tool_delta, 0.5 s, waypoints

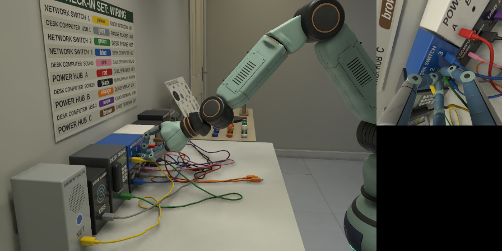R -136 272 857, -84 49 22, 47 87 -14, 2, tips 0 0 142, 13 4 145, -12 7 145. Base. Camera 381, 0 22 98, 100 1 0

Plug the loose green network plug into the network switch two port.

R500498504501501500517t500516488i469486475m531482475 B500500500
